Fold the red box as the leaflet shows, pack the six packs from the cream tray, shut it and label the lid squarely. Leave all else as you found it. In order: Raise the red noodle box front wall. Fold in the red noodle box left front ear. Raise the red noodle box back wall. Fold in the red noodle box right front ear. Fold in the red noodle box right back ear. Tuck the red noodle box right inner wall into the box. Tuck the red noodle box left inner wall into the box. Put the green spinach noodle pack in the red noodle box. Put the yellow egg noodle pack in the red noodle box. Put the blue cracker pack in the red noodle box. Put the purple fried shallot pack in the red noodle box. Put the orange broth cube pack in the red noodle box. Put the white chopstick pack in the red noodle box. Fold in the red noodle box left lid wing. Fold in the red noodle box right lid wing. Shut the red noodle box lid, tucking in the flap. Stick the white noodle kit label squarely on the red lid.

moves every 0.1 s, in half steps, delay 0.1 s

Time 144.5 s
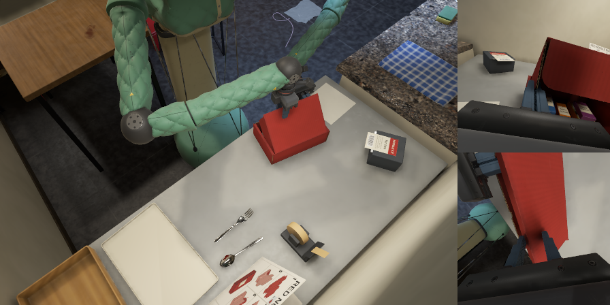C560 R534746436500600500542500409034e414704398 L569761451544507410410498456002e613728602

hold
hold
hold
hold
L497498501
L490496517
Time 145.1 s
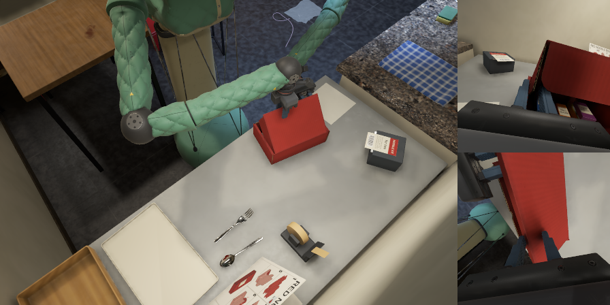C560 R533746436500600500542500409034e414704398 L569761451544507410410498456020e613728602

L474494548e502494521
R495510506493500497500 L464492569e501490536
R492522514482500492500 L462490575e500492539
R488534521471500487500 L468494562e499494532
R488538521469500486500 L482496531
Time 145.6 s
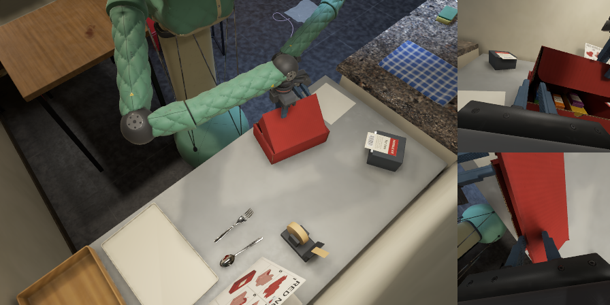C560 R532750439505599488541487410034e413705398 L562759466543507410410498456020e613726611

R488538517468500483500
R489540515470500484500
R490542513469500486500
R492540514467500485500
R493530510474500488500e508512506
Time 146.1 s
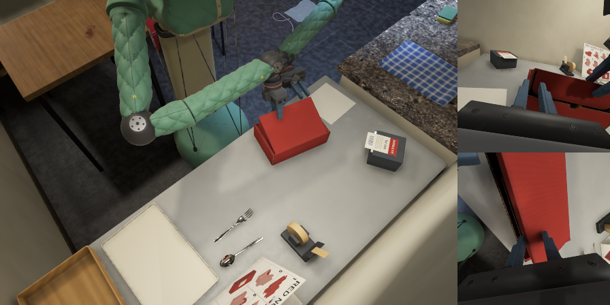C560 R531760442518590461537457418034e413710400 L561760467544507410410498456020e613726612

R495514506487500494500
R497502503 L497496501
hold
hold
hold
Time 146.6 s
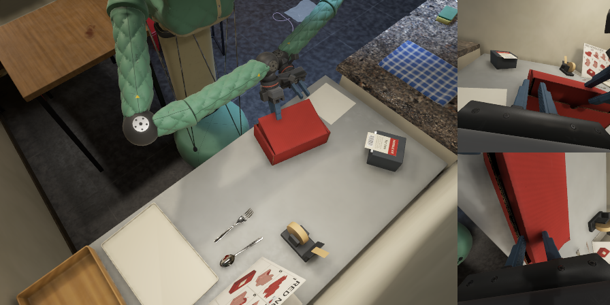C560 R530762443520587456536451421034e413710400 L561759467544507410410498456020e613726612

hold
L496498500
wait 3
R496500505518500508506
R494500508536500516500
R494504508544500520500
R495508506545500518500
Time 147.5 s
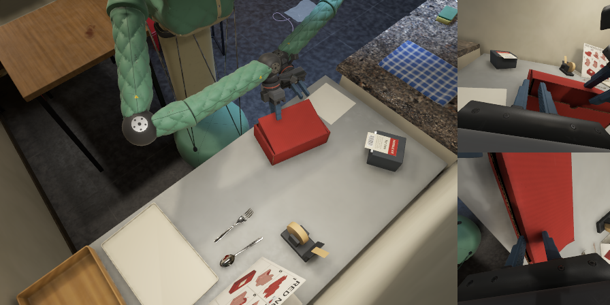C560 R530762444513594470539467414040e412711400 L561760467544507410410498456020e613726612

R495512506541500516500
R496516505533500515500
R496520505524500511500
R496524505515500507500
R497516503
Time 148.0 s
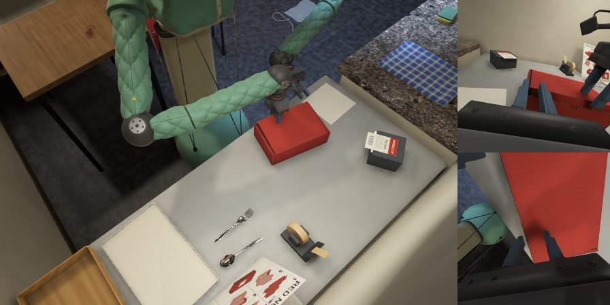C560 R529766445501600499542498409040e411715402 L561760467544507410410498456020e613726612

R497506501
R497506501
R497510501
R497508501 L497498501
hold
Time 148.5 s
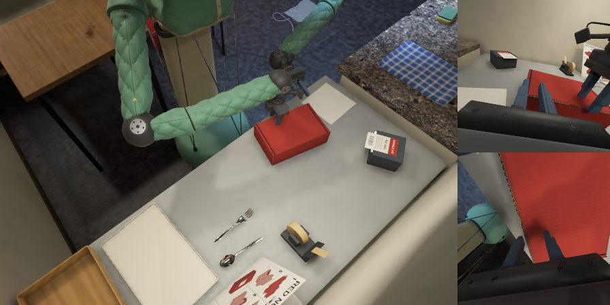C560 R529769445500600500541500409040e411716402 L561760467544507410410498456020e613726612

hold
R498472499500502500490 L529484500522502479516
R501446498500508500500e511476490 L562472499542502460500
R509442491500526500500 L579464500553504451500
R514458484500544500500 L577468500555504450500e543416493
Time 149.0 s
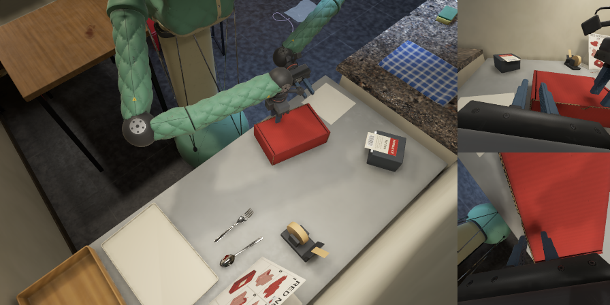C560 R530763445500600500538500407030e412712401 L569756467545516412412522459036e619715613

R518468480500552500500 L580468492556504448500e539422482
R519474478501554498500 L582474480554504448500e531436470
R518478480500552500500 L581492455553502451500e523460444
R520480480500552500500 L580506431552502453500e517480418
R521478479500552500500 L577520407549502454500e511496393
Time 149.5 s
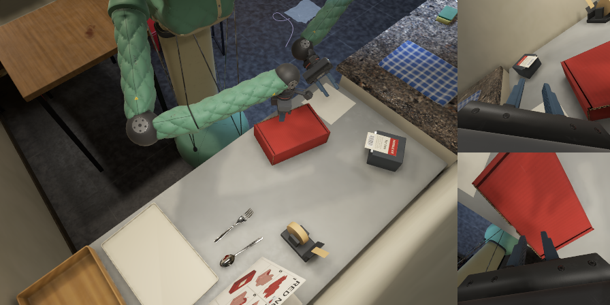C560 R536755439500600500487500401030e416714402 L593752458555536425436576489036e627701603

R519478478500554500500 L575528396547502455500e506502380
R521476479500554500500 L566536396537502462500e496510382
R519478482500552500500 L556542409527502470500e490518401
R519476482498552499500 L545550424512500479500e483528416
R517478481498554499500e522490499 L534552439502500486500
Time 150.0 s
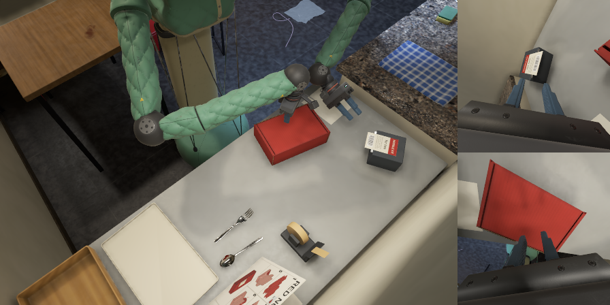C560 R542751433500600500443500418030e421716404 L611763433566538435462591515036e626703578

R520476480498554499500e524470491 L517534466497500492500
R521476479501554498500e525476494
R519478482501552498500e525496503
R517480481500550500500e524490500 L495496502500500500500
R510486487500532500500e519484497
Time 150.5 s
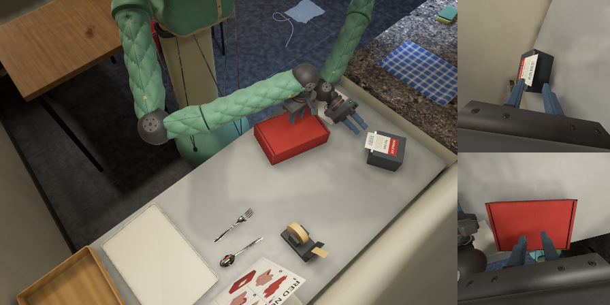C560 R547746429500600500414500450030e425711403 L613768429567535434465593514036e625706574

hold
R496498500
hold
hold
hold
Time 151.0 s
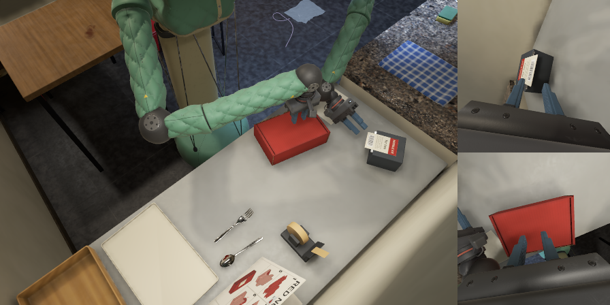C560 R548745427500600500409500458030e426710402 L613768429567535434465593514036e625706574

hold
hold
R497496503
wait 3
L506498487
L511498474
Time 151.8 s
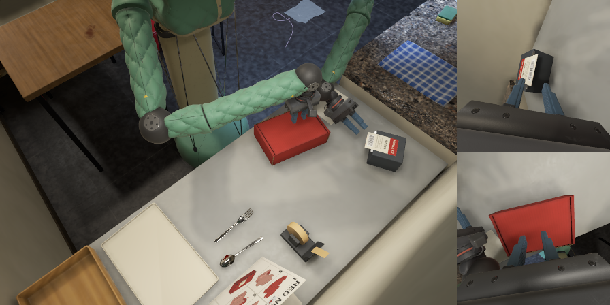C560 R548745428500600500409500458030e426710402 L614768427567535434465593514036e624706573

L514498469
L516498470
L516498470
L515496472
L507496484
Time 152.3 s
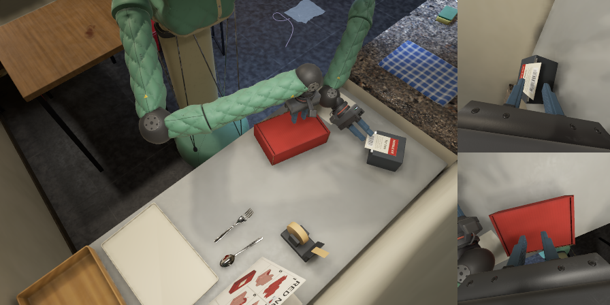C560 R548745427500600500409500458030e426710402 L618768420567535435465593514036e623707568

L501496494
hold
hold
L497496501500500500464
hold
hold
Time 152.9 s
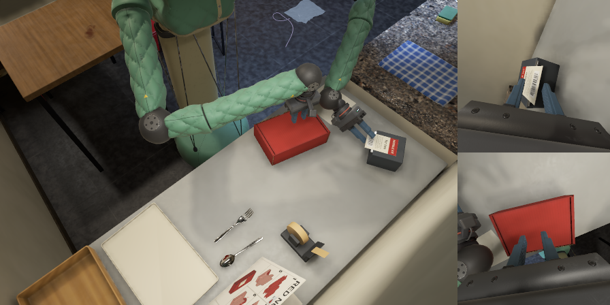C560 R548745428500600500409500458030e426710402 L619768419567535434465593514007e623707567

hold
hold
hold
hold
R498498499
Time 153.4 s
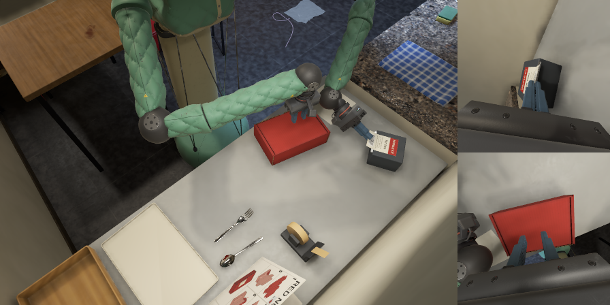C560 R548745428500600500409500458030e426710402 L619767419568533434467593513000e623707567

hold
L497504503
L495486502
L493464506503502503500e508482497
L477448527500510500500e516470523
L458448554498518499500e520470553
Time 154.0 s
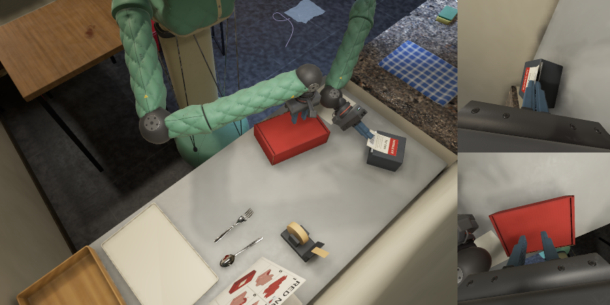C560 R548745427500600501409500458030e426710402 L617762421565534433466593514000e625703570

L441460581497528497500e518472581
L427468599495536496500e518472602
L420474609494540495500e513470613
L417476605494540495500e508470609
L410478598496542494500e501472599
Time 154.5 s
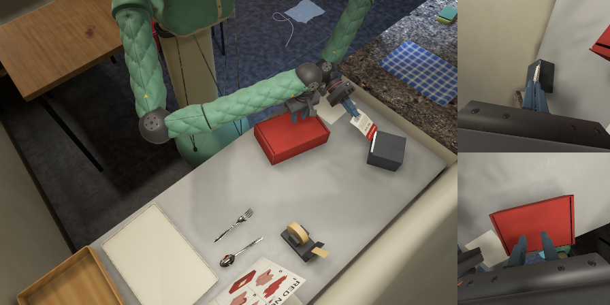C560 R548745428500600500409500458030e426710402 L602754443546530417474595519000e629694598

L399480584496542494500e498478582
L388486548495536496500e496498538
L381494512495530496500e497518488
L384502476497524497500e496536446
L384506461497520497500e494542425
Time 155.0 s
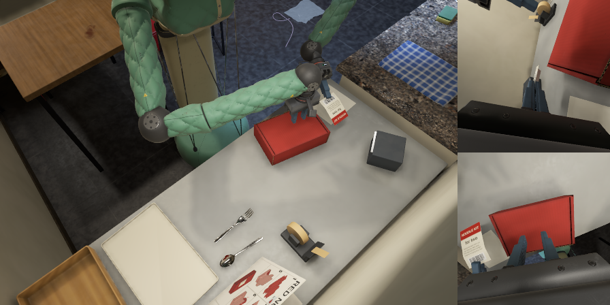C560 R548745427500600500409500458030e425710402 L575751455520525405484596522000e629695604

L391506455496516498500e491544417
L393504456498516499500e488544415
L390506457498516499500e485544412
L396504462499516497500e482540417
L430502475e487524441
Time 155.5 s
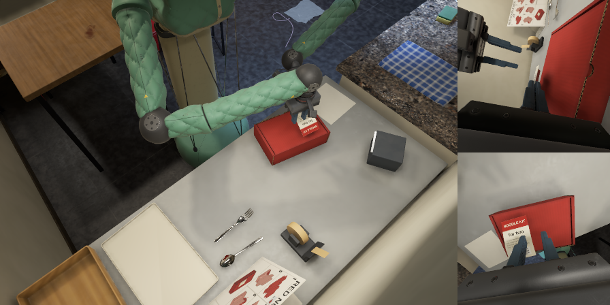C560 R548745427500600500409500458030e426710402 L547753444506523403489597522000e625706584

Le494508473
L496496500
hold
hold
hold
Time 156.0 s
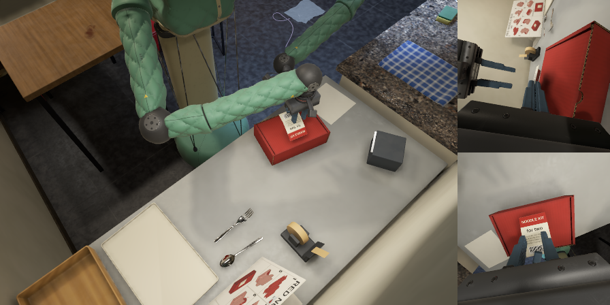C560 R548745428500600500409500458030e426710402 L542754442504523403490597523000e625707581

R498518495 L497510501
R502536490 L497524503498502499500
R505548489 L498528505
R505546489498500499500 L498524505
R503546488 L498522505
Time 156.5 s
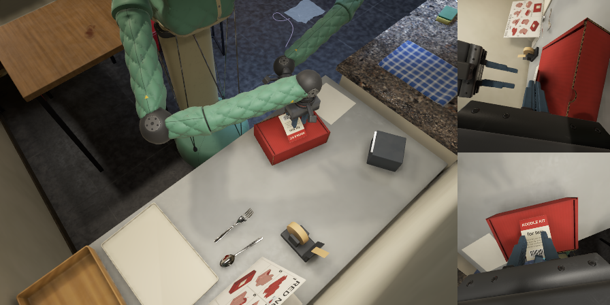C560 R549753425500600500409500458030e426714404 L542758442503523403490597522000e624710582

R502544490 L495522506
R501542494 L496520505e496508494
R500536496 L494516504
R500532500 L495510502
R497530501e508508506
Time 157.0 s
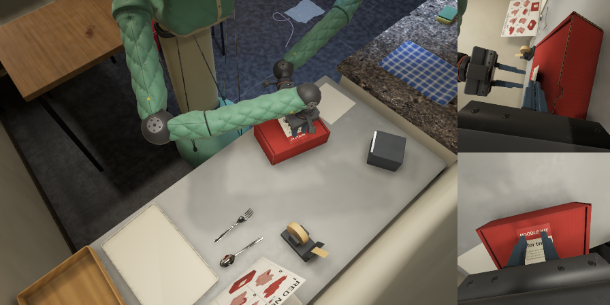C560 R550764423500600500409500458030e425718406 L541764443503522403490597522000e623712583

R497524501
R498516499
hold
hold
hold
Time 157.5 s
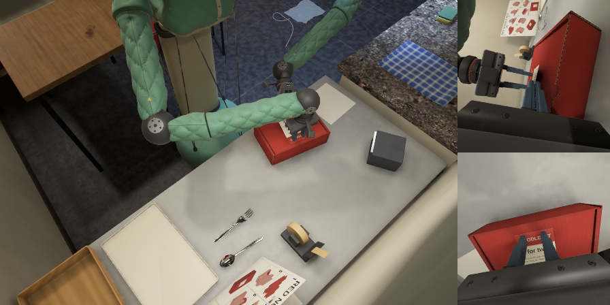C560 R550769423500600500409500458030e425719406 L541764443503522403490597522000e622712582

L497496501500500500510
R497502501 L497496501500500500508
hold
R497504501
hold
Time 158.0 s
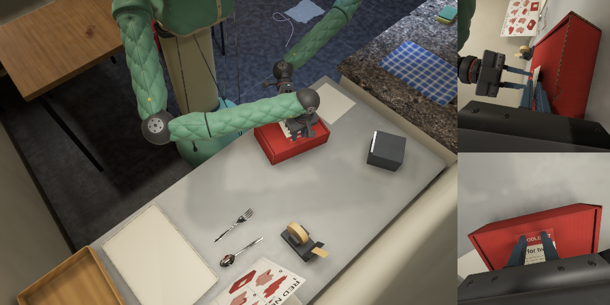C560 R550769423500600499409500458030e425719406 L541764443503522403490597522007e623712583

hold
L496498505
L491496516
L484494530
L479494541501492498500
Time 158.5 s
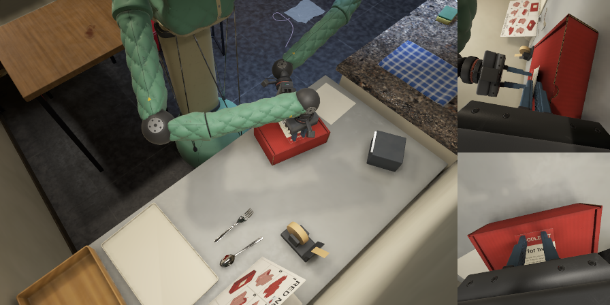C560 R550769423500600499409500458030e425719406 L540764446503523403490597522007e622713585

L477496547502484496500e491518500
L474506548503472493500
L476520544504464491500
L485536524504464491500
L495544502503470493500
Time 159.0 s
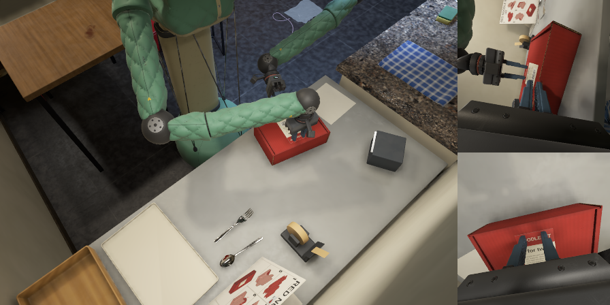C560 R550769423500600499409500458030e425719406 L535768457527525407490597523007e616724582

L505534485502476495500e468544459
L507518479500480496500e478528462
L504504486
L500500496501496498500
hold
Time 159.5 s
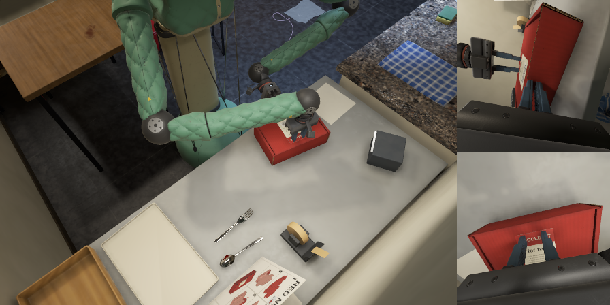C560 R551769423500600499409500458030e425719406 L536773454540524412490597522007e611731576

hold
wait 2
R492504514
R486504527
R480504539
R476504548
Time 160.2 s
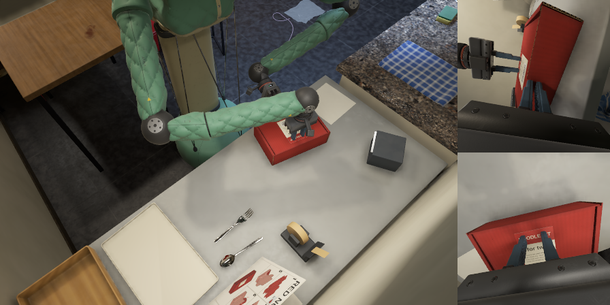C560 R549769427501600499409500458030e424720407 L536773454540524412490597522007e611731576

R474504554
R474504552
R475504550
R473504549e495512506
R476504548e496510505
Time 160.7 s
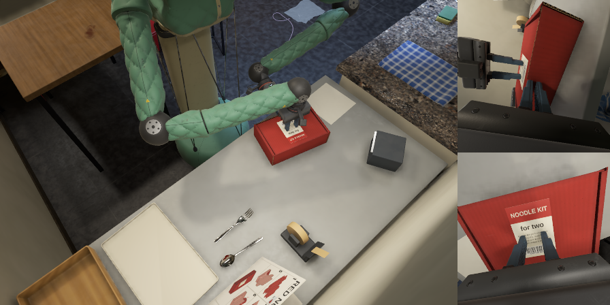C560 R544769438501600499409500458030e421723408 L536773454540524412490597522007e611731576

R478502538
R486502527
R492502512
hold
hold
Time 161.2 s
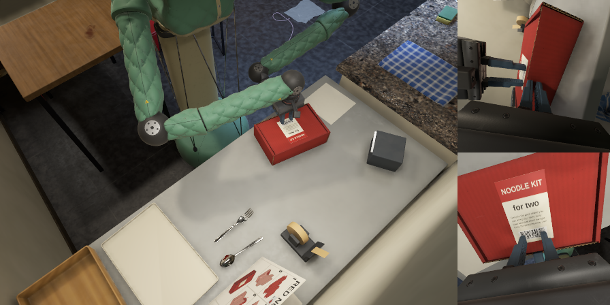C560 R541770444500600499409500458030e420724408 L536773454540524412490597522007e611731576

R497468503502500501530 L504480526500500500540
R495436502 L514460552500500500540
R481414498 L546452563502500501540e539444568
R459420494 L580458556504500502540e550420579
R426432489 L610464543505500502520e553402592
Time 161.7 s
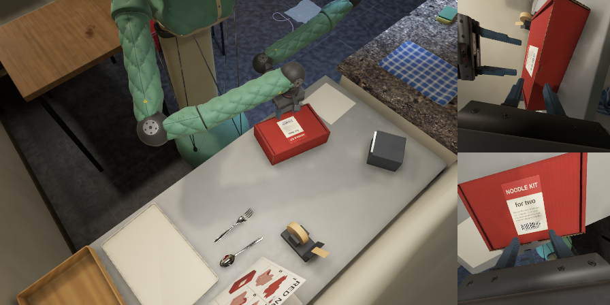C560 R535754444500600499409500458060e418719405 L549764466540526412489596524061e618721589

R401446482e415450464 L621468537507500503500e543398598
R385452477e398432459 L630466532507500503500e535392597
R385454479e397442471 L626468532507500503500e527398596
R386454481e395460486 L629468534507500503500e517404593
R386454481e391466493 L623470533505500502500e510414586
